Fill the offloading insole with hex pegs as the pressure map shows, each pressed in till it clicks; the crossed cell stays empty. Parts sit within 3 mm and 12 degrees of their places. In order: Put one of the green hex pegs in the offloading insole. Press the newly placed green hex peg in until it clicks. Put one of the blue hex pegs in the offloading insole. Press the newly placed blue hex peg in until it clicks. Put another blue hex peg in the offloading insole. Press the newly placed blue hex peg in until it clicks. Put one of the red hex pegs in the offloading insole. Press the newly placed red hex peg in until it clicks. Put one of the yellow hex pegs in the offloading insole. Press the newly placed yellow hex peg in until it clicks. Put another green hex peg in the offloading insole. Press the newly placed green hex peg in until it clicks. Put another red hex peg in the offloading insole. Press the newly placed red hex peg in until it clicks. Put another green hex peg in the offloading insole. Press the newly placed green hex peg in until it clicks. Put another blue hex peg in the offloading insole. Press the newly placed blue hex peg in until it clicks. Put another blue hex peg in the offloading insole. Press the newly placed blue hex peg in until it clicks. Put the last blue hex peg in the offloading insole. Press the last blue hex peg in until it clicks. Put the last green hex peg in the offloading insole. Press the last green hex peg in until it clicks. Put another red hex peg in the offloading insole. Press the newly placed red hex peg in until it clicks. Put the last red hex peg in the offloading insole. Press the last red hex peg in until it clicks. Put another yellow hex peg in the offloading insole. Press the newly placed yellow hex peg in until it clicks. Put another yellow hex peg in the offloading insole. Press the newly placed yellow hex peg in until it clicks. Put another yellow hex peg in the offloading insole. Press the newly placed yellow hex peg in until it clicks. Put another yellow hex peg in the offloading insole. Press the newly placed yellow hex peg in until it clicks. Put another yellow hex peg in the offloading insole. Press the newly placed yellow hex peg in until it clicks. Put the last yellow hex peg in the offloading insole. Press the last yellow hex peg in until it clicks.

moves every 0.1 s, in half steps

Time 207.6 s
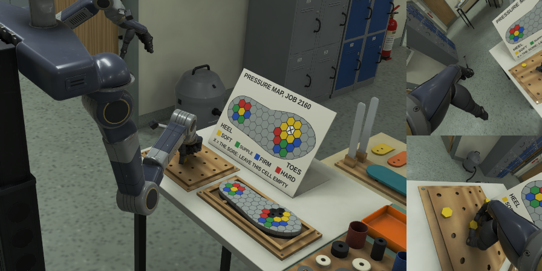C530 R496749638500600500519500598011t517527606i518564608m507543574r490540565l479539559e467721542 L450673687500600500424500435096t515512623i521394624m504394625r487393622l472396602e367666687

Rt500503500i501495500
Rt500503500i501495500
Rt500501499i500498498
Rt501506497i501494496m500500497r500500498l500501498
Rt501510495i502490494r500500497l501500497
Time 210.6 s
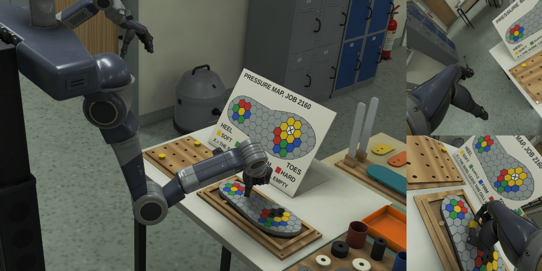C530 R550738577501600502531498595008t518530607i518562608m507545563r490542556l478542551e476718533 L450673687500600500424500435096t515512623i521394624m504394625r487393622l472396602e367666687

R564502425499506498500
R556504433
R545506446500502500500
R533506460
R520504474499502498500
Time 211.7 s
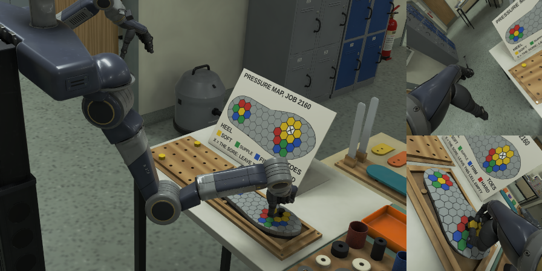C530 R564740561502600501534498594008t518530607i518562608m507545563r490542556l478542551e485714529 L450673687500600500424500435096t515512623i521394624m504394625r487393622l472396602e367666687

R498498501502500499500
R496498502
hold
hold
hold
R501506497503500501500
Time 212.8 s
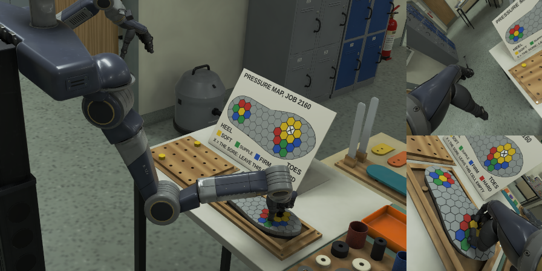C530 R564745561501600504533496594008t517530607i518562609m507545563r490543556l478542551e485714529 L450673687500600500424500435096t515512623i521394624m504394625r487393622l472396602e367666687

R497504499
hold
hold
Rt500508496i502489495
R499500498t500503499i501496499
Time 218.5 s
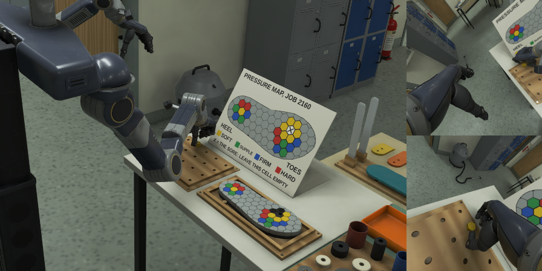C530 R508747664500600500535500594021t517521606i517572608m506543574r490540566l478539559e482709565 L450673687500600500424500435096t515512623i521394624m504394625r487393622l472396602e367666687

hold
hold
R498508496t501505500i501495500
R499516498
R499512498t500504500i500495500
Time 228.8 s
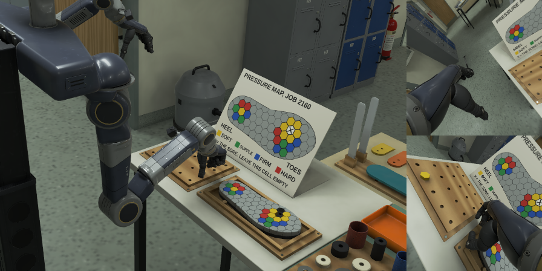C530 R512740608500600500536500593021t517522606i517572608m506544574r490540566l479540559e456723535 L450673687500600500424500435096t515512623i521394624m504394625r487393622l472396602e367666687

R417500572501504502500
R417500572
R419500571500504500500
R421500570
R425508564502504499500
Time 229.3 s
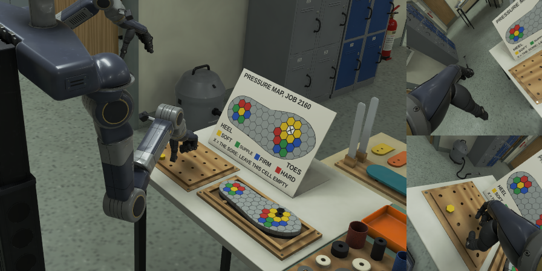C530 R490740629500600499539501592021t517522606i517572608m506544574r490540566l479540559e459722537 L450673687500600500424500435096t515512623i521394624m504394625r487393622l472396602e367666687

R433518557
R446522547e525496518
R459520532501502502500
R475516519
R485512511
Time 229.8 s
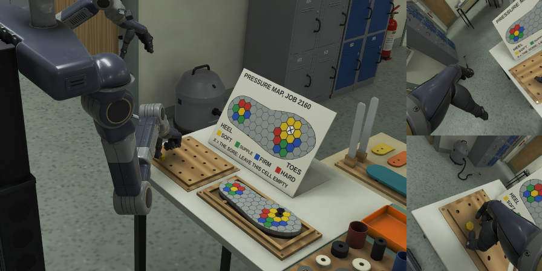C530 R478746639500600500541501591021t517522606i517572608m506544574r490540566l479540559e464721542 L450673687500600500424500435096t515512623i521394624m504394625r487393622l472396602e367666687

R493508503
hold
hold
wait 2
R501498497
R502498495
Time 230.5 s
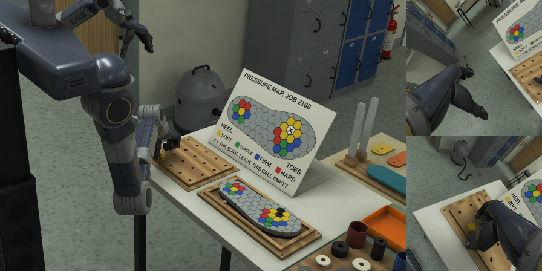C530 R478747640500600500541500591021t517522606i517572608m506544574r490540566l479540559e464721542 L450673687500600500424500435096t515512623i521394624m504394625r487393622l472396602e367666687

hold
hold
hold
R499508498t501505500i501495500
R498516496
R500512496i501495500
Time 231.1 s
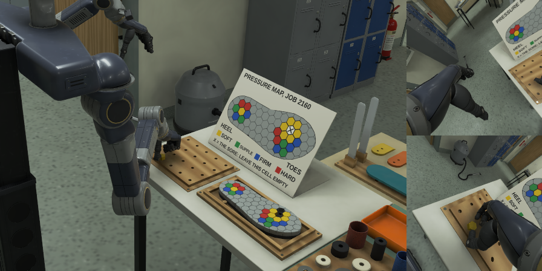C530 R478748639500600500541500591016t517525606i517568608m506544574r490540566l479540559e463722541 L450673687500600500424500435096t515512623i521394624m504394625r487393622l472396602e367666687

R500504496t500502500i500495500
Ri500495500
Rt500502500i501495500
Rt500503500i501494500
Rt500504500i501494500
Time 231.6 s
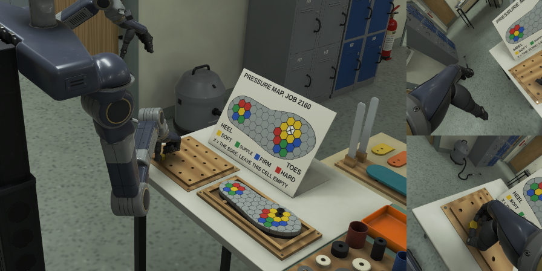C530 R478749639500600500541500591009t517528607i518561609m506544574r490540566l479540559e463722541 L450673687500600500424500435096t515512623i521394624m504394625r487393622l472396602e367666687

Rt500502499i500498498
Rt501506497i501494495m500500497r500500498l500500498
Rt501511495i502490493r500500497
Ri502488493m500500497r500500497l501500497
Rm500500497r500500497
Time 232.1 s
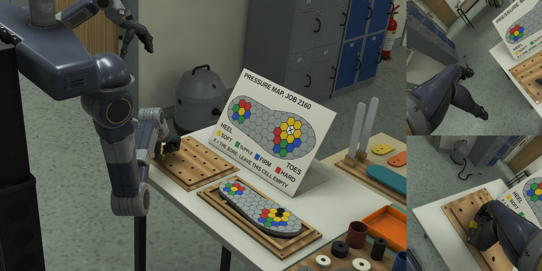C530 R478749639500600500541500591008t518530607i518562608m506544571r490540564l479540557e463722541 L450673687500600500424500435096t515512623i521394624m504394625r487393622l472396602e367666687

Rm500500497r500500497l501500498
Rm500500497r500500497l500500498
R499490498m500500497r500500497l500500498
R499480498
R501470497m500500497r500501497l500501498
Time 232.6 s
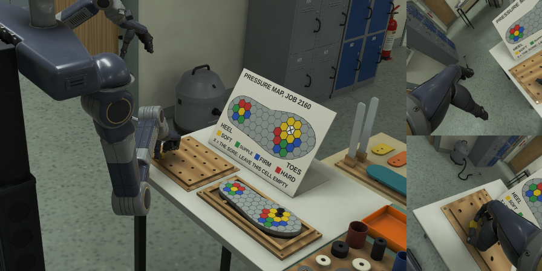C530 R478747639500600500541500591008t518530607i518562608m506544567r491540559l479540554e463721541 L450673687500600500424500435096t515512623i521394624m504394625r487393622l472396602e367666687

R503464497
R511468491t500510494m500500497l500501498
R522476480m500501498r499501499
R540480466500498500500
R555482455
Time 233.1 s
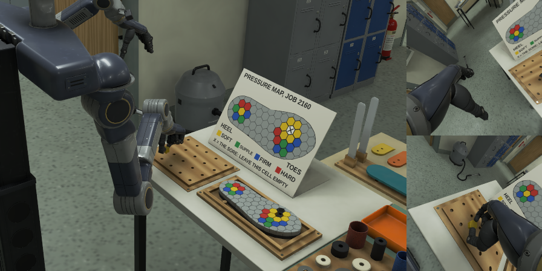C530 R483739635500600500541500591008t519530607i518562608m506545563r490541557l479541551e464721541 L450673687500600500424500435096t515512623i521394624m504394625r487393622l472396602e367666687

R568488445500498500500r500502499l500501499
R577496440
R578500439500498500500
R580500438
R579500436
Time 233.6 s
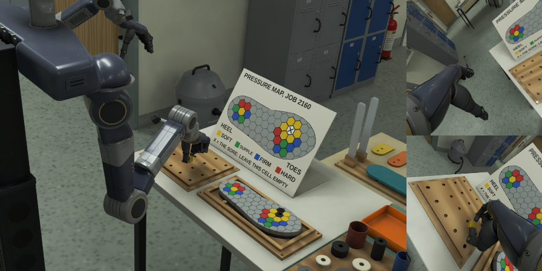C530 R504738619500600500539500592008t519530607i518562608m506545563r490543556l478542551e460722536 L450673687500600500424500435096t515512623i521394624m504394625r487393622l472396602e367666687

R579500436499498498500
R580498438
R580498438500498500500
R578500439
R578500437500498500500
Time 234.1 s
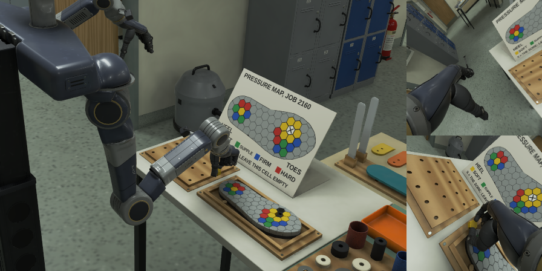C530 R526738602500600500537500593008t519530607i518562608m506545563r490543556l478542551e465721536 L450673687500600500424500435096t515512623i521394624m504394625r487393622l472396602e367666687

R579498436e546488490
R580498438
R580500438500498500500
R578500439t498510494
R578498437
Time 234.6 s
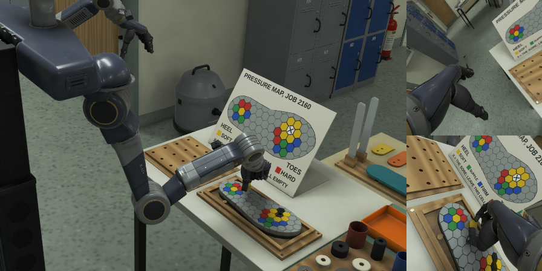C530 R549738585500600500536500593008t518530607i518562608m506545563r490543556l478542551e478717533 L450673687500600500424500435096t515512623i521394624m504394625r487393622l472396602e367666687

R576498438499498498500
R572502444
R563506449
R550506459
R537504469500498500500
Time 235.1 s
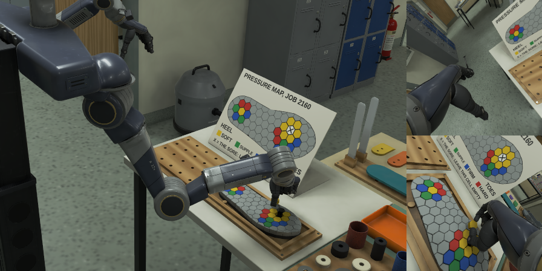C530 R568739570500600500535500594008t517530607i518562608m506545563r490543556l478542551e491711530 L450673687500600500424500435096t515512623i521394624m504394625r487393622l472396602e367666687

R523504482
R511504489499500498500
R504500494
hold
hold
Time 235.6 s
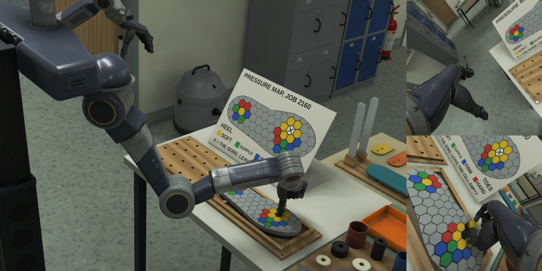C530 R572740568500600500534500594008t517530607i518562608m506545563r490543556l478542551e493709529 L450673687500600500424500435096t515512623i521394624m504394625r487393622l472396602e367666687

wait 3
R496500502
hold
hold
R497498499
hold
R499500498501500502500
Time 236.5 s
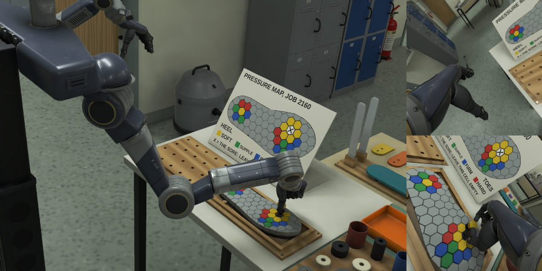C530 R571740568500600500534500594008t517530607i518562608m506545563r490543556l478542551e493709529 L450673687500600500424500435096t515512623i521394624m504394625r487393622l472396602e367666687

R499506498502498504500
R498512496500494506500
R499516498
R499516498
R497512499
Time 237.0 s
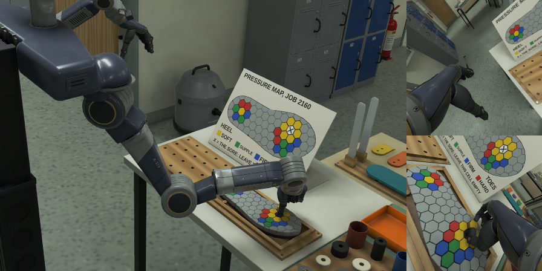C530 R571744568497600500531501595008t517530607i518562608m506545563r490543556l478542551e494708529 L450673687500600500424500435096t515512623i521394624m504394625r487393622l472396602e367666687

R497508499
hold
R500504500
hold
hold
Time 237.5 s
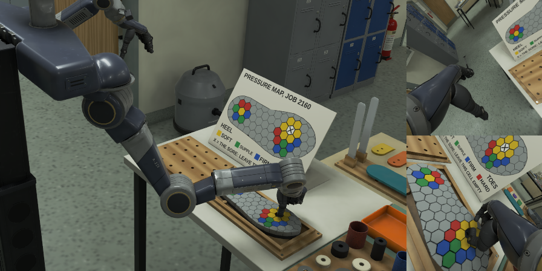C530 R571745567497600500531501595008t517530607i518562608m506545563r490543556l478542551e494708529 L450673687500600500424500435096t515512623i521394624m504394625r487393622l472396602e367666687

R500500500t500507497i502490496
R500498500t500503499i501497499
Rt500499500i500501500
R499496498t500497500i500502500
R497490497t500496500i499504499
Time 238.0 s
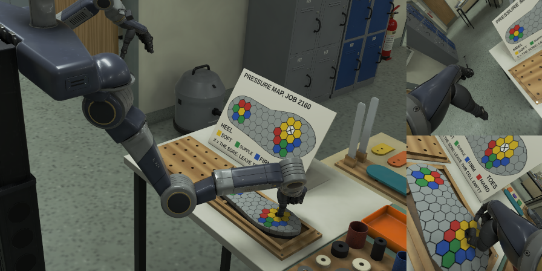C530 R571745567497600500531501595010t517529607i518563609m506545563r490543556l478542551e494708529 L450673687500600500424500435096t515512623i521394624m504394625r487393622l472396602e367666687

R495484493501500497500t499495501i499505500
R492486482500500496500t500494500i499508499m500499505r500498504l500498504
R489494470m500498507r500499504l500499503
R491504473499500498500t500498499m500498508r500498507l501498505
R496510484501500497500i500501500m500500506l500499503
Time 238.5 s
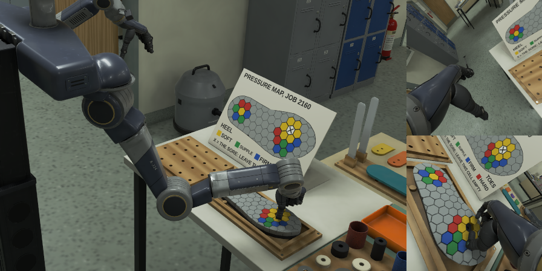C530 R570743563499600500531500595021t517522607i517572608m506543570r490541561l478540554e492710528 L450673687500600500424500435096t515512623i521394624m504394625r487393622l472396602e367666687

R498518494m500501504r500499505
R497524499r500500502l500500502
R497528499498500501500r500500502
R497530497m500500501l501500502
R496528495i499501503
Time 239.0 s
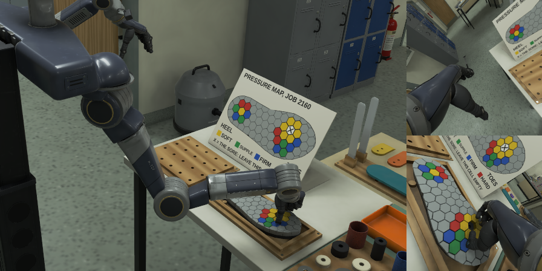C530 R570746562501600501532499595020t516523605i517571606m506544574r490540566l478539558e491710528 L450673687500600500424500435096t515512623i521394624m504394625r487393622l472396602e367666687

Ri499501503l500500501
Rt500499502l500500501
Rt501499503i499501504
R497520497t500494503i498507504
R496500495t498492503i498508504
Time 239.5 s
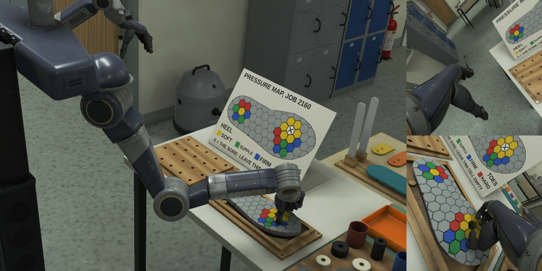C530 R570746562501600500532499595021t516521606i517572607m506544574r490540566l478539559e491710528 L450674687500600500424500435096t515512623i521394624m504394625r487393622l472396602e367666687

R496478495t498491503i498510504
R495450493t500495501
R489430485t501500499i500501499
R478426468t501502499i501497498e507492480
R467428453i501497498
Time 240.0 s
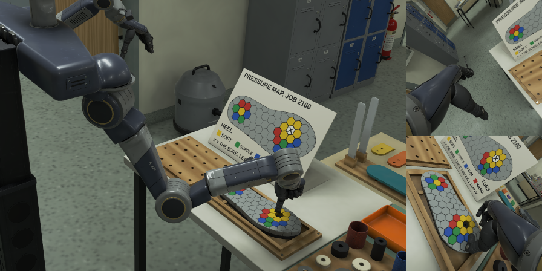C530 R567730557500600500532500595030t516516607i516578609m506544574r490540566l478539559e492709525 L450673687500600500424500435096t515512623i521394624m504394625r487393622l472396602e367666687

R460436436t500501499
R456446427i500499499
R454456426
R455466430
R463476444
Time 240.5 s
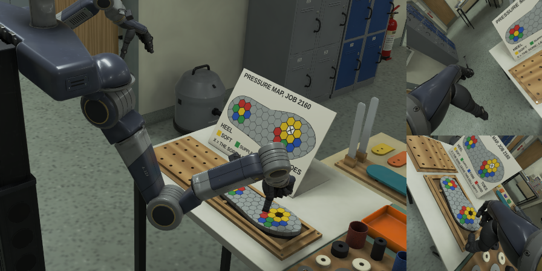C530 R555718538501600500532500595028t516517607i516577607m506544574r490540566l478539559e489710519 L450673687500600500424500435096t515512623i521394624m504394625r487393622l472396602e367666687

R472484460e493498477
R482492473e493498477
R491496484e495498483
R495498493
hold
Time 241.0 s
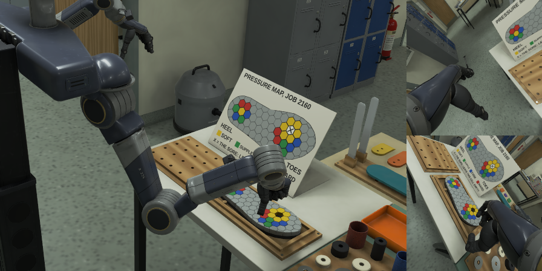C530 R552716533500600500532500595028t516517607i516577607m506544574r490540566l478539559e487710514 L450673687500600500424500435096t515512623i521394624m504394625r487393622l472396602e367666687

hold
hold
hold
hold
hold
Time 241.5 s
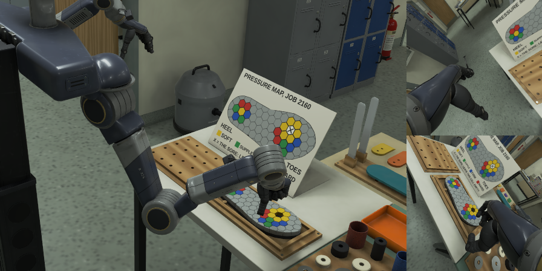C530 R552716533500600500532500595028t516517607i516577607m506544574r490540566l478539559e487710514 L450673687500600500424500435096t515512623i521394624m504394625r487393622l472396602e367666687

hold
hold
hold
hold
hold
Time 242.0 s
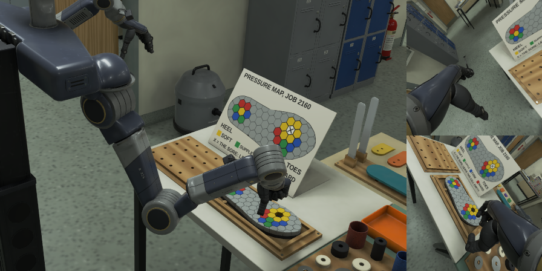C530 R552716533500600500532500595028t516517607i516577607m506544574r490540566l478539559e487710514 L450673687500600500424500435096t515512623i521394624m504394625r487393622l472396602e367666687

done
